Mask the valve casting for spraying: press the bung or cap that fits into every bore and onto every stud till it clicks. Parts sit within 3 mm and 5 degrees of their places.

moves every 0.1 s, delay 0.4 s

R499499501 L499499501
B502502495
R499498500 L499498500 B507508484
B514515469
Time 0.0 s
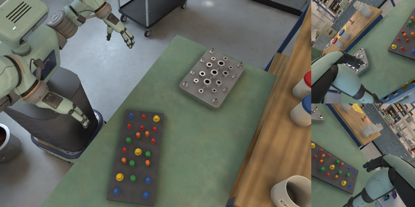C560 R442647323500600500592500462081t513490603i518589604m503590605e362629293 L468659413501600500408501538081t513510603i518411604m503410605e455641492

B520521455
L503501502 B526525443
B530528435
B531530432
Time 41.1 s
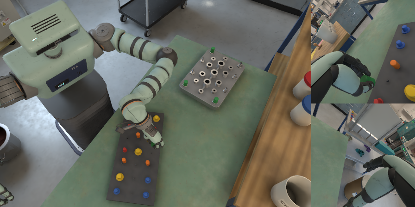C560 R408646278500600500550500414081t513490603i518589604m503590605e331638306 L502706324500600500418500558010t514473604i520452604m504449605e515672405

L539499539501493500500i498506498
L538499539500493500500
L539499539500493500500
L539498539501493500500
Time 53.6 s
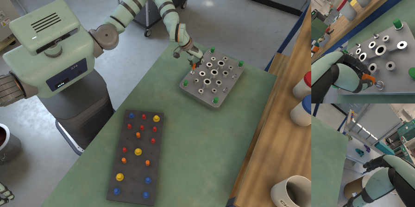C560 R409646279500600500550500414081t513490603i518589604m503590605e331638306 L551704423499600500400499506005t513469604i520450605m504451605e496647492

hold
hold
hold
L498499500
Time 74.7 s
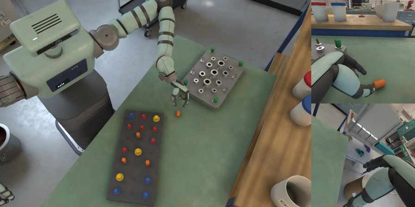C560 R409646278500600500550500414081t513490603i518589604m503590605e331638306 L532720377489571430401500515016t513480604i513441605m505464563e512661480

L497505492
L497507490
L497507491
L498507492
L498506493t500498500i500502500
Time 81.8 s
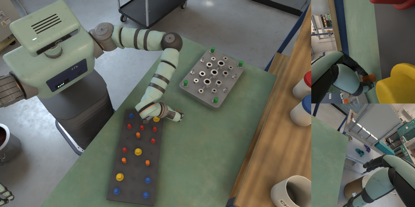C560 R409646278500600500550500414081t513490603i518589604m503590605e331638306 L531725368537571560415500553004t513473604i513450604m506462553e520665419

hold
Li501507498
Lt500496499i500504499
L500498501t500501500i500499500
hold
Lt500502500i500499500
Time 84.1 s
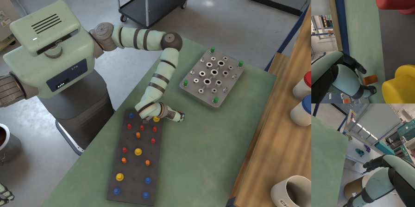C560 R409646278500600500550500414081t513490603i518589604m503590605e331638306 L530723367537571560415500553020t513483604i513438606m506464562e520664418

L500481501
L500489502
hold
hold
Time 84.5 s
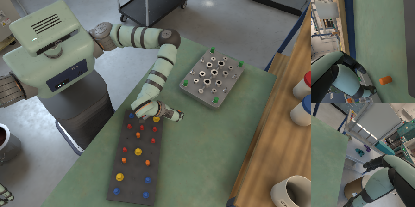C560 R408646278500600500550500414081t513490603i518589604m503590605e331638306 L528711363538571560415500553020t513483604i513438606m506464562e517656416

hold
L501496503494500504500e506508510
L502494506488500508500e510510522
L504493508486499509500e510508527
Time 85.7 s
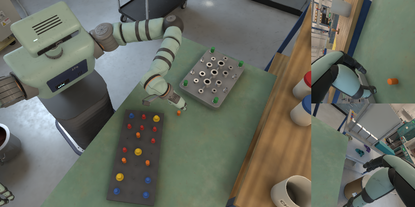C560 R409646278500600500550500414081t513490603i518589604m503590605e331639306 L529703366521592534415500553020t513483604i513438606m506464562e522657435

L503494507487500508500
L501496505492500505500
hold
hold
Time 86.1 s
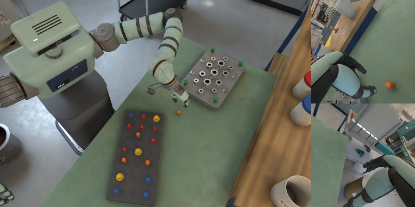C560 R409646278500600500550500414081t513490603i518589604m503590605e331639306 L530701368507599513415500553020t513483604i513438606m506464562e522659449

hold
hold
Lt500501500i500499500m500500501
Lt500506501i501492501m499499510
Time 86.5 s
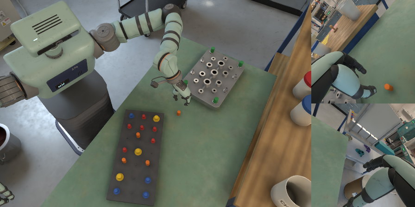C560 R409646278500600500550500414081t513490603i518589604m503590605e331639306 L531700369500600500415499553020t513483604i513438606m506464562e521660456

Lt500516501i503482501m498490528
Lt500523500i504476499m499465540
Lt500522498i505481498m500453534
Li505489497m501456516
Lm502474502
Lm501488499
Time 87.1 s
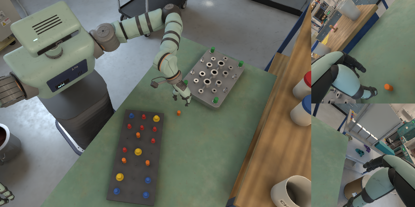C560 R409646278500600500550500414081t513490603i518589604m503590605e332638306 L531700369500600500415499553029t512489605i514430607m505464573e521660456

hold
L499502501t500495501i500504500m500507500
L499509500t500489501i500510500m500512500
L499517500t500487501m500512500
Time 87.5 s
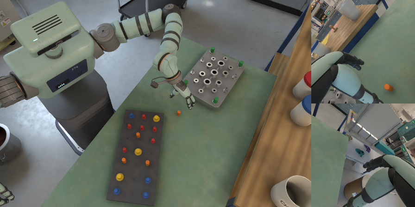C560 R409646278500600500550500414081t513490603i518589604m503590605e332639306 L531700369500600500415499553081t512510604i520414605m505415606e521660456

L499524501499500499500t500487500m500512500
L499524501t500489500i500506499m500512500
L499517501t500488500i500510500m500512500
L499509501t500487500i500511500m500512500
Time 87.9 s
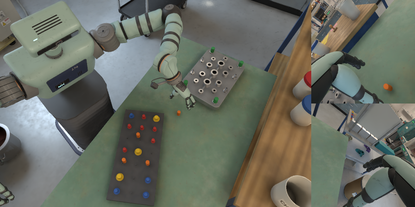C560 R409646278500600500550500414081t513490603i518589604m503590605e331638306 L531702369500600500415499553075t513506604i520419607m505417605e521660456

Lt500489500i500511500m500512500
Lt500490500i500512500m500505500
Lt500497500i500506500m500505500
Lt500497500i500506500m500504500
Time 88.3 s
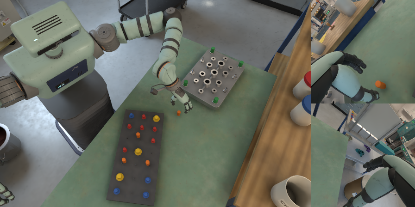C560 R409646278500600500550500414081t513490603i518589604m503590605e332639306 L531712369500600500415501553048t512491605i520429606m505432605e522664456

Lt500499500i500502500m500502500
Lt501494499i500504499m500503499
L499505501t500499500i500502500m500501500
L499517501t501492498i500505499m500505499
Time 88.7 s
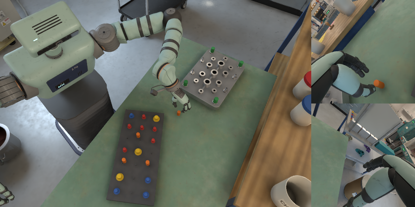C560 R409646278500600500550500414081t513490603i518589604m503590605e331638306 L531713369500600500415501553025t512480605i520442606m505441605e522664456

L500521501t499500500i500499500m500500501
L500517501i500499500m500499500
L499511501t500498501i500504500m500504500
L499506501i500504501
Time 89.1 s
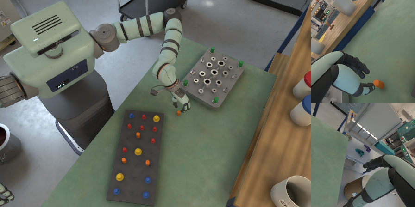C560 R409646278500600500550500414081t513490603i518589604m503590605e331638306 L531714369500600500415500553019t513476604i520445605m505445605e522665456

L499503501t500496500i500505500
Lt500495500i500505500m500505500
Lt500499500i500507500m500499500
L500499500t501492498i499504499m500503499
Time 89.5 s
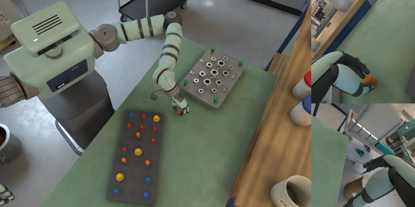C560 R409646278500600500550500414081t513490603i518589604m503590605e332639306 L531722369500600500415501553017t512475604i520446605m505446605e523668456

Lt502484494i498507496m500506496
Lt502480492i498507496m500508496
L499499501t502485495i499507497m500506497
L499494501m499507497
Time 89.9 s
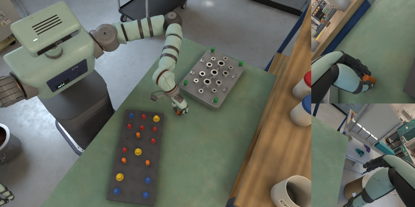C560 R409646278500600500550500414081t513490603i518589604m503590605e331638306 L531724369500600500415501553009t513473605i520451606m505451606e523669456

L499487501t501486495i498508497
L500475503500498500500m499508497
L502463507500495500500
L506460517500492500500t502485494m500508496
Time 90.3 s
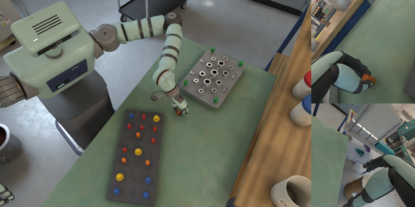C560 R409646278500600500550500414081t513490603i518589604m503590605e332639306 L531724369500600500415501553007t513470604i520451605m506450605e523669455

L510466530500490500500t502484494i498509497
L514476540500489500500t502482492i498510495m500509495
L517488546501488500500i498511495
L518496549501488500500
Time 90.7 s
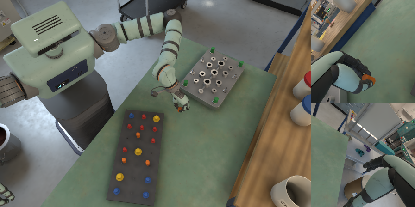C560 R409646278500600500550500414081t513490603i518589604m503590605e332638306 L531714370500600499413501550006t513470604i520451605m505451605e522665457

L518498549500489500500i497510496
L518498549500489500500
L518498549501488500500
L517499546501489500500
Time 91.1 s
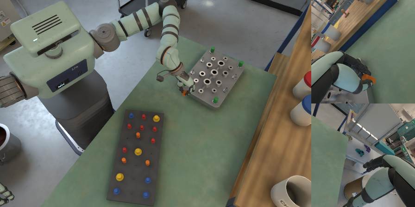C560 R409646278500600500550500414081t513490603i518589604m503590605e331639306 L537704386501600499406501535006t513470604i521452605m505451605e516659471

L515499541501490500500
L512499533500492500500
L508501523500495500500
L504500513
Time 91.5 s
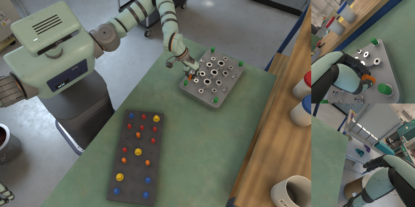C560 R409646279500600500550500414081t513490603i518589604m503590605e332639306 L544703405501600499402501521006t513470604i520451605m505451605e505654486

L501499506
hold
hold
hold
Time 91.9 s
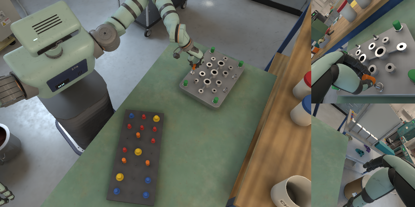C560 R409646279500600500550500414081t513490603i518589604m503590605e332638306 L551704422500600499400500507006t513470604i520451605m505451605e497652493

hold
L498498500
L498498499
hold
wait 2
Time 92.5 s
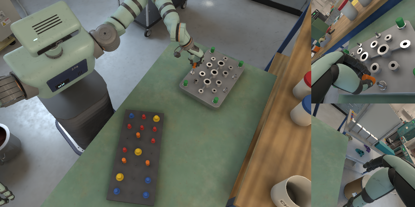C560 R409646278500600500550500414081t513490603i518589604m503590605e332638306 L551704424500600500400500506006t513470604i520451605m505451605e496651494

L498506500503500497500
L498512500505500495500
L498508500504500497500
Lt501482493m500510495
hold
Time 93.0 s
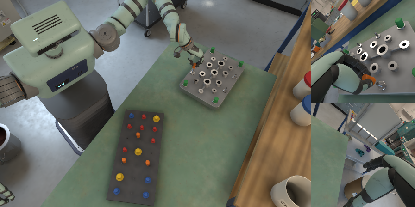C560 R409646278500600500550500414081t513490603i518589604m503590605e332638306 L551704424500600500400500506006t513470604i520451605m505451605e496651494

hold
L500499502
L500500502
L500501501
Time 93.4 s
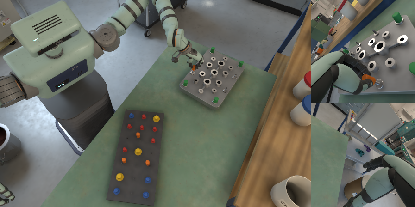C560 R409646278500600500550500414081t513490603i518589604m503590605e332638306 L551708423505600505400504507006t513470604i520451605m505451605e498652492

L500501501
L499502501
L499504501
L499507500
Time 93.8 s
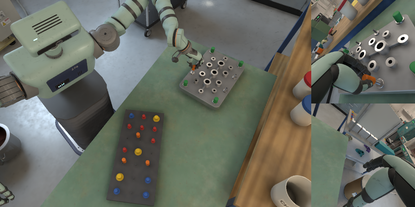C560 R409646279500600500550500414081t513490603i518589604m503590605e332638306 L551708424505600505400504507006t513470604i520451605m506451605e498652492

L499509500
L499509501
L499509501
L499508501
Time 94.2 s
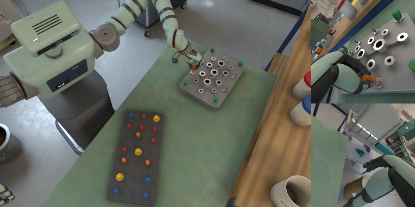C560 R409646278500600500550500414081t513490603i518589604m503590605e332638306 L551710424504600505400504507006t513470604i520451605m506451605e498652492

L499509501
hold
Lt502481492m499509496
hold
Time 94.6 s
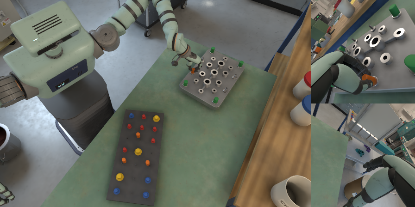C560 R409646278500600500550500414081t513490603i518589604m503590605e332638306 L551714424505600505400504507006t513470604i520452605m506451604e499652491

hold
L499503501t502485495i499508498m500507498
L500500502t501495498i500503499m500502499
L500498502t500501500i500499500m501500500
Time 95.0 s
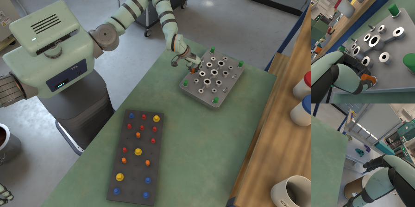C560 R408646278500600500550500414081t513490603i518589604m503590605e332638305 L551715424505600505400505507006t513470604i520452605m505451604e500652491

L500496501t500502500m500499500e502504501
L499488501t500502500i499498500m500498500
L497481499t500502500i499498500m500497500
L487479486500504500500t500502500i500497500m500497500
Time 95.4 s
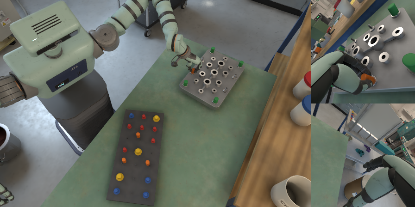C560 R408646278500600500550500414081t513490603i518589604m503590605e332639305 L551715424505600505400505507006t513470604i520451605m505451604e499652491

L476482471499509500500i500497500
L469490462499512501500t500502500m500498500
L467496459500513502500i500498500
L467499458500514501500t500502500m500499500
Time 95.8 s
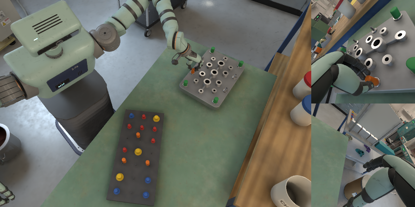C560 R409646279500600500550500414081t513490603i518589604m503590605e332638306 L551711424505600505400504507012t513473604i520449605m505449604e499653492

L466500458499514501500m500499501
L465500459499514502500
L466499459499514501500e522507462
L466499458499514501500e520505458
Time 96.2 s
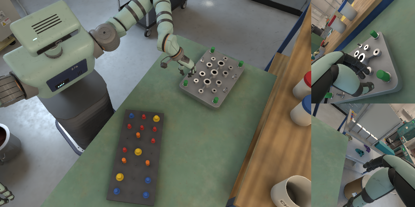C560 R409646278500600500550500414081t513490603i518589604m503590605e332638306 L539706408504600504403503523017t512475604i520446605m505446605e505654486

L466500458499514501500e518507455
L466501458499514502500
L466500458499514502500
L466499459499514501500
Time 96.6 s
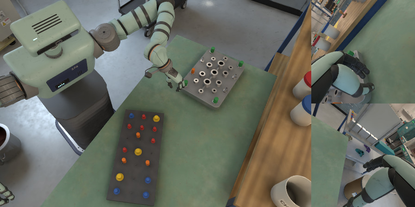C560 R409646278500600500550500414081t513490603i518589604m503590605e331638306 L524707389504600503410502543019t512476604i520445605m505445605e515658472

L466499459499514501500
L466500459499514501500
L467500459499514501500
L469502462499513501500
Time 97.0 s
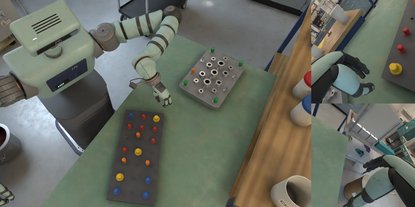C560 R409646278500600500550500414081t513490603i518589604m503590605e331638306 L509707370502600502421501561019t512477604i520445605m505445605e522661452

L473504467498511501500
L481506477498508501500
L490507488499505501500
L496504496
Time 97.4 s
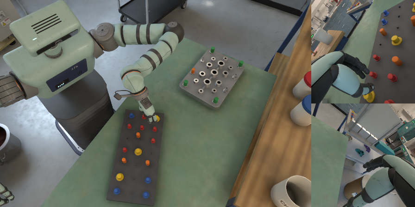C560 R409646278500600500550500414081t513490603i518589604m503590605e331638306 L494708351502600501436500577019t512477604i520445605m505445605e522664430

hold
L500499501
hold
hold
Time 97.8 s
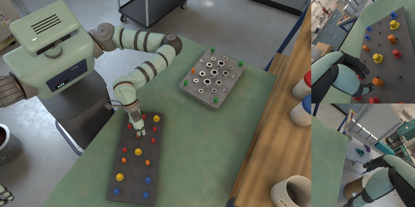C560 R408646278500600500550500414081t513490603i518589604m503590605e331638306 L486711340501600500446500584019t512477604i520445605m505445605e520668418

hold
L501498502
hold
hold
hold
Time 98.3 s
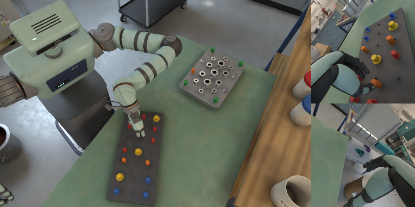C560 R408646278500600500550500414081t513490603i518589604m503590605e331638306 L485711339500600500447500585019t512477604i520445605m505445605e520668418

L500505502
L500511502
L499513502
L499512502t500498501i500503500m500503500
L500508501t500496501i500505500m500505500
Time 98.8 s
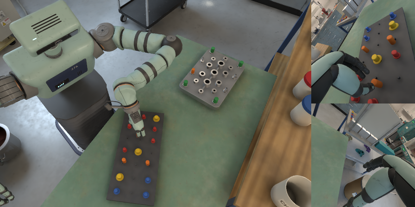C560 R408646278500600500550500414081t513490603i518589604m503590605e331638306 L486711339500600500447500585019t512477604i520445605m505445605e520668418

L500504501m500506500
L499502501t500494500i500505500m500506500
Lt500494500i500505500m500506500
Lt500498499i500502500m500501499
